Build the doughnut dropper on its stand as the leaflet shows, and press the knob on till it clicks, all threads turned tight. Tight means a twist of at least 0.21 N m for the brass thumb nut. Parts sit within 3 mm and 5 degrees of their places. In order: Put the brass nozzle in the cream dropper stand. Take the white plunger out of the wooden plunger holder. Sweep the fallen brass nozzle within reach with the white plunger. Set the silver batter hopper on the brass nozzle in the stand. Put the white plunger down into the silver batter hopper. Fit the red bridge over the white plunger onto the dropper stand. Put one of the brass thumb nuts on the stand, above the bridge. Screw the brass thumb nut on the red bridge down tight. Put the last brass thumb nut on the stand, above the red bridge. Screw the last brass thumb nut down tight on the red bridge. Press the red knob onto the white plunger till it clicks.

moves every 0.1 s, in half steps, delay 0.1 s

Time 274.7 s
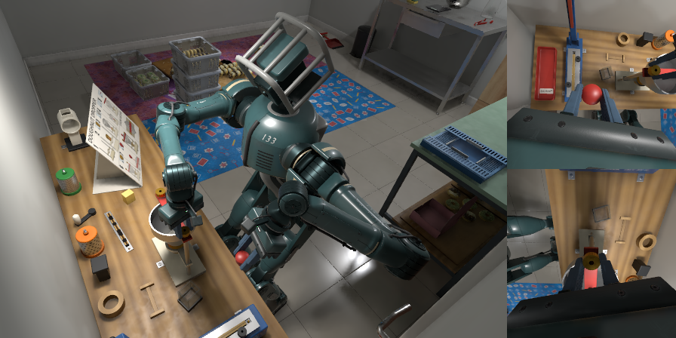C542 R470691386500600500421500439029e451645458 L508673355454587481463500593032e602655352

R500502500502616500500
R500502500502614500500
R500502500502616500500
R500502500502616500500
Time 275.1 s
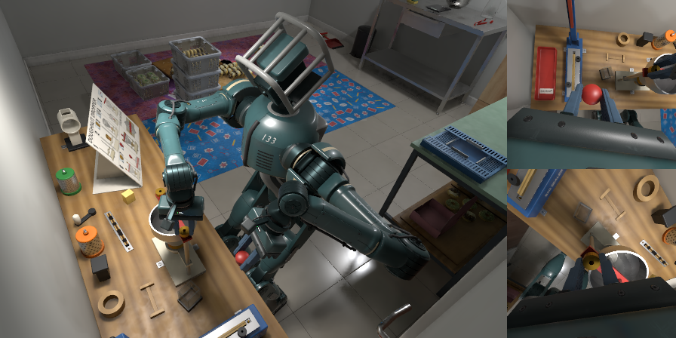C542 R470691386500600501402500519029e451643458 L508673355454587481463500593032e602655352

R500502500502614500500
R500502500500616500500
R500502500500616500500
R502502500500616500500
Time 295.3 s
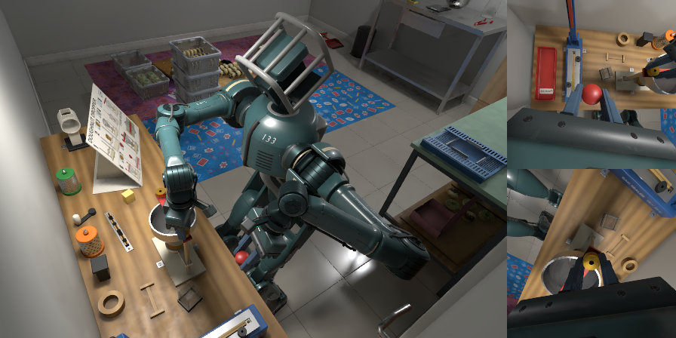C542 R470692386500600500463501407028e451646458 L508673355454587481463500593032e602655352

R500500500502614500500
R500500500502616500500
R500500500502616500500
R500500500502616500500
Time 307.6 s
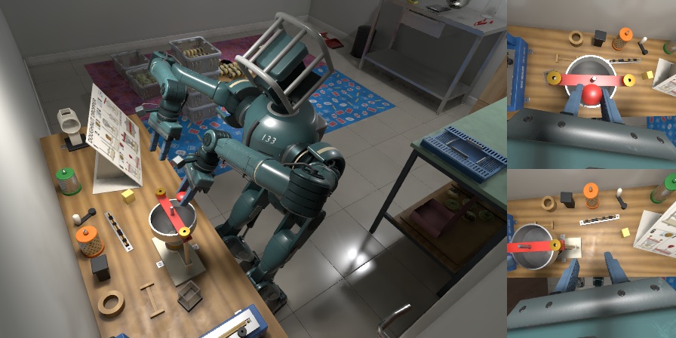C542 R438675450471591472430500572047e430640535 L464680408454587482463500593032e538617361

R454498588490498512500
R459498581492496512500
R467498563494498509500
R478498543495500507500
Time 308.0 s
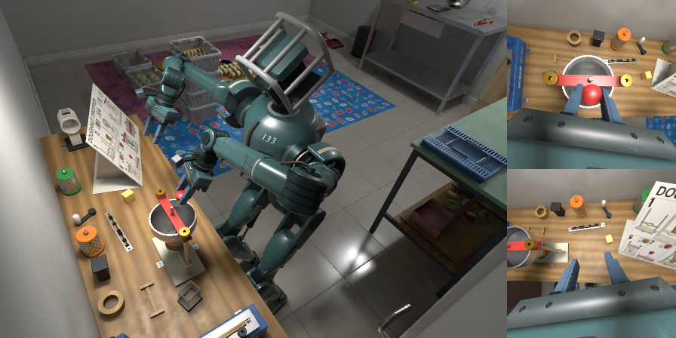C542 R427675471463585463428500570047e442652564 L464680409454587482463499593032e537617362

R490500522
hold
hold
hold
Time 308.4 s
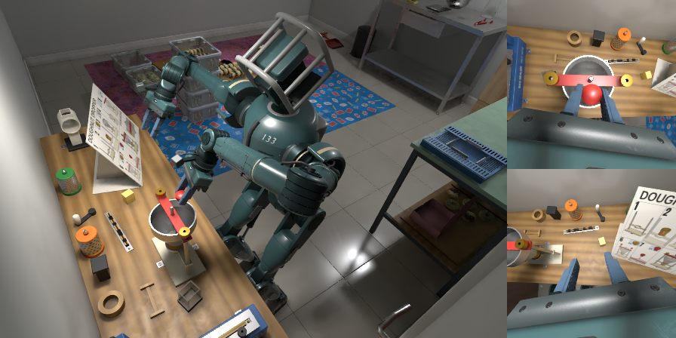C542 R426675475462584461428499570047e445653567 L464680409454587482463499593032e537617362

L498500498
L493502497
L491504494
L491504494
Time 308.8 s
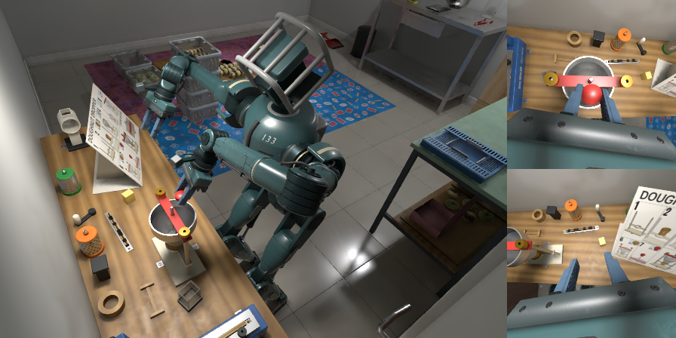C542 R426674475462584462429499570047e445653567 L463681408454587482463500593032e537617362

L491504494
L491504494
L489504496
L489504496
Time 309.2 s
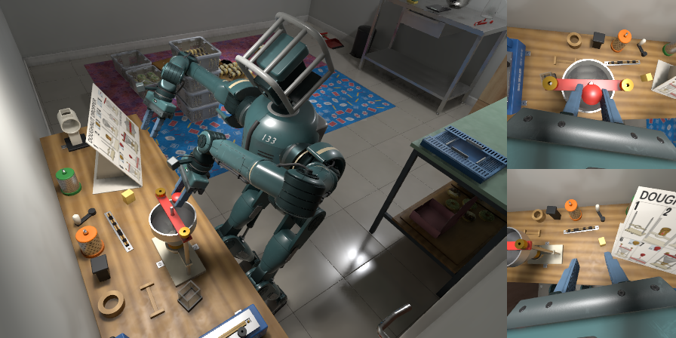C542 R426674475462584462429499570047e445653567 L461681407454587482463499593032e536618361

L491502494498500500500
L491502494
L491502494
L489504496
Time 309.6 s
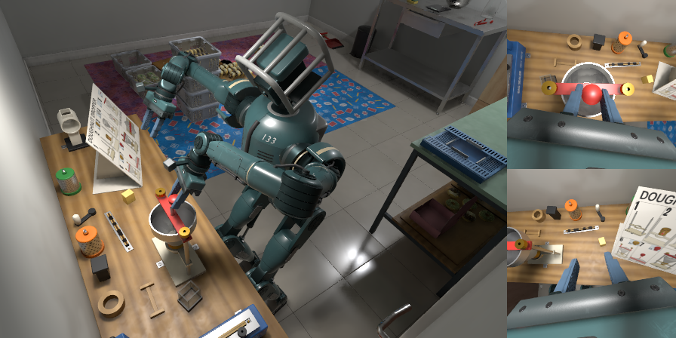C542 R426674475462584462429499570047e445653567 L459682406454587481463500593032e535619362

L491504496
L491504496
hold
L498504498
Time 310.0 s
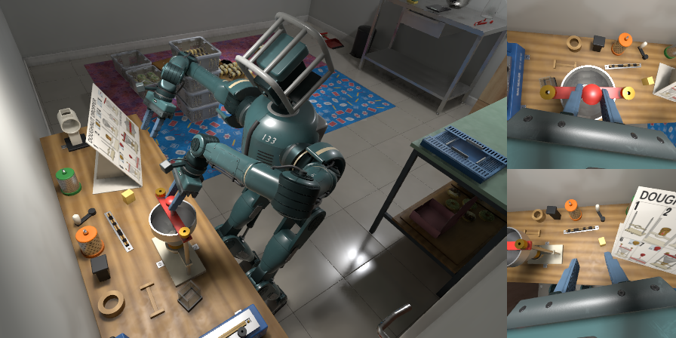C542 R426674475462584462429499570047e445653567 L456683405453586481463500593032e534620361

L500508500
L500510500
L500512500
L500512500
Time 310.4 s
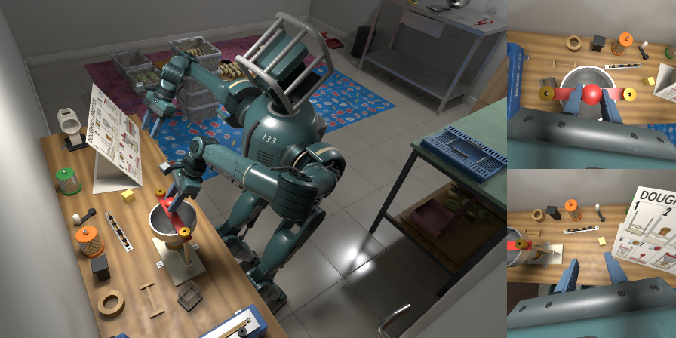C542 R426674475462584462429499570047e445653567 L456684405453587481463500593032e533620361

L500512500
L500512500
L500512500
L500512500
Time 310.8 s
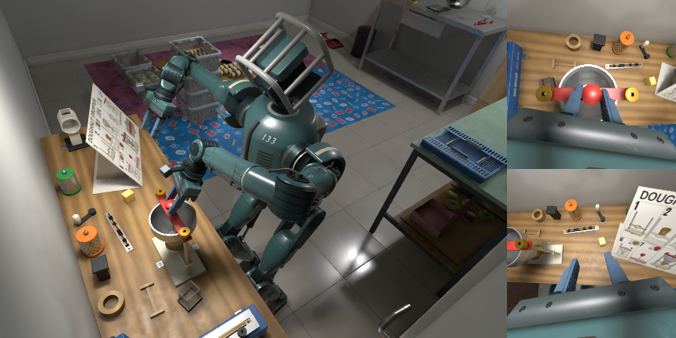C542 R426674475462584462429499570047e445653567 L456687405453586481463500593032e533621361

L500516500
L500500498
hold
hold
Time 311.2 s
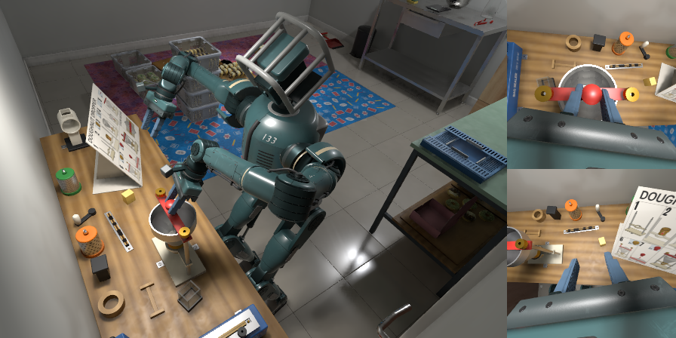C542 R426675475462584462429499570047e445653567 L456687405453586481463500593032e533621361

hold
hold
hold
L500508500
L500516500
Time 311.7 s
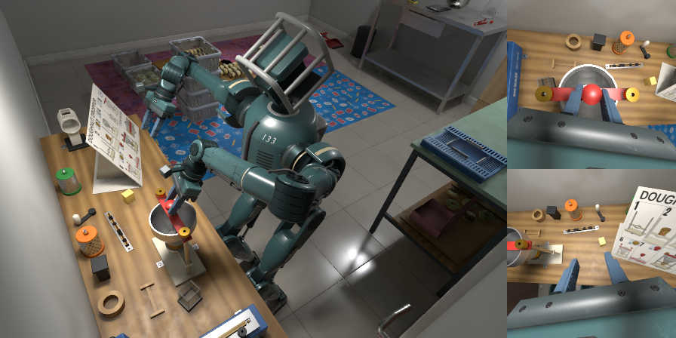C542 R426674475462584462429499570047e445653567 L456687405453586481463500593032e533621361

L502516500
hold
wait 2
L500524498
L500530498
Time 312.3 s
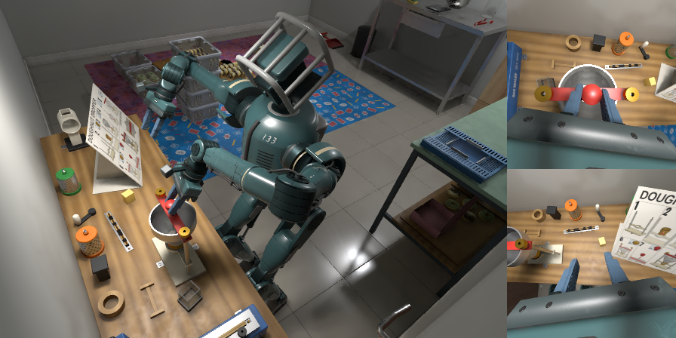C542 R426674475462584462429499570047e445653567 L456687405452586481463500593032e532622361

L502536498
L500538498
L500538498
hold
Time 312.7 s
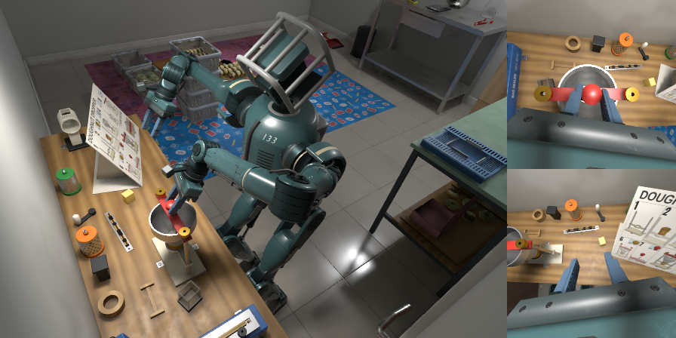C542 R426674475461584462429499570047e445653567 L456687405451585481463500593032e532622361

hold
L500526498
L502516498
L500508498
L500502498503500495518
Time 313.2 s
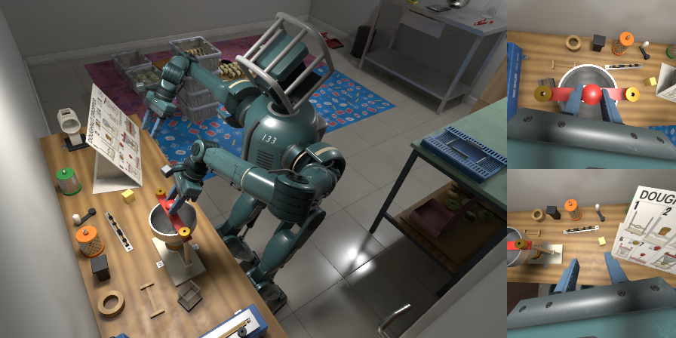C542 R426675475462584462429499570047e445653567 L456687405452586481463500593032e532622361

hold
L500498500
hold
hold
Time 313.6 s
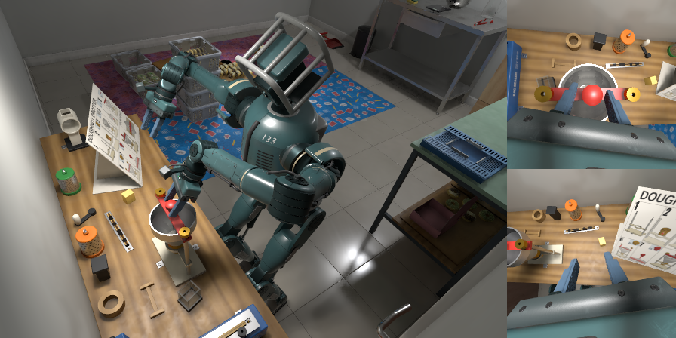C542 R426674475462584462429499570047e445653567 L456687405454587482463500593050e532622361

hold
L500480500
L502458502
L511438504e524472508
L520430508
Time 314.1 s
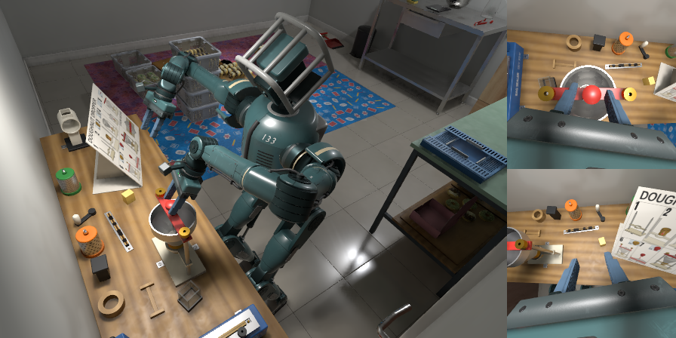C542 R426674475462584462429499570047e445653567 L457681405454587482463500593050e535619361

L531420514
L542416516
L547416519
L544422518500500500500
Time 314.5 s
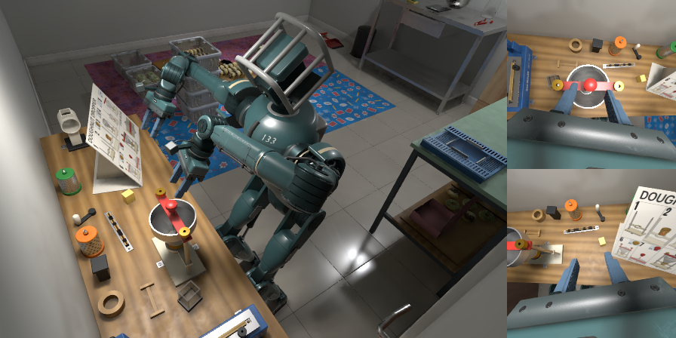C542 R426674475462584462429499570047e445653567 L464664408454587481463500593050e543612363

L533440514
L522460508
L509482504
L502494502
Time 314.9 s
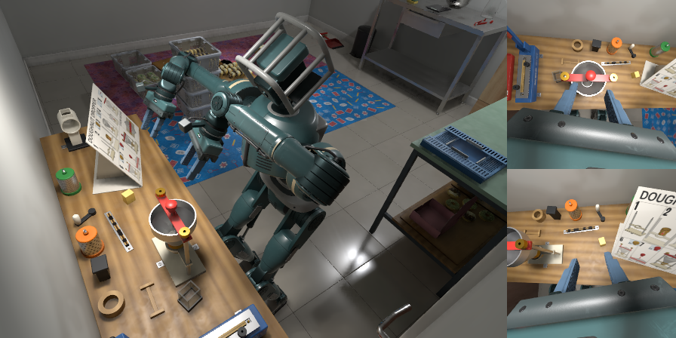C542 R426674475462584462429499570047e445653567 L470653410454587481463500593050e547609364

hold
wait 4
L500502498
hold
hold
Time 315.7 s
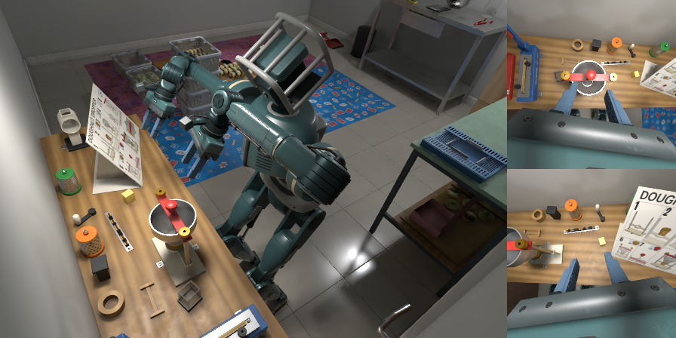C542 R426674475462584462429499570047e445653567 L470653410454587481463500593050e547610364

hold
hold
hold
hold
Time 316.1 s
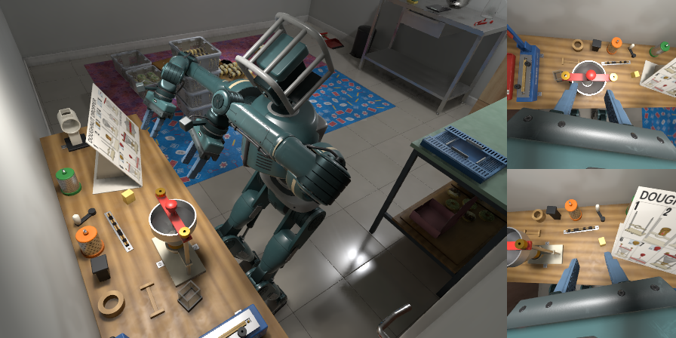C542 R426674475462584462429499570047e445653567 L470653410454587481463500593050e547610364

hold
hold
hold
hold
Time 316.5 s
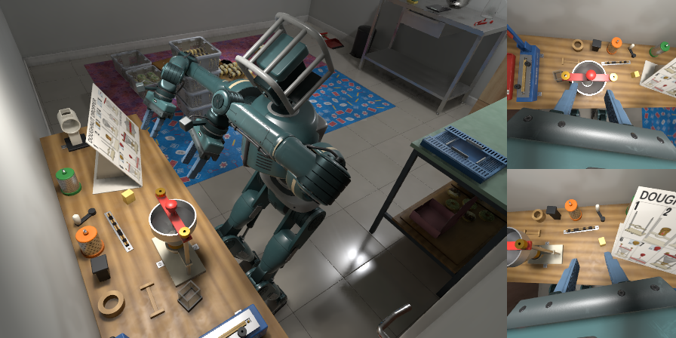C542 R426674475462584462429499570047e445653567 L470653410454587481463500593050e547610364

done
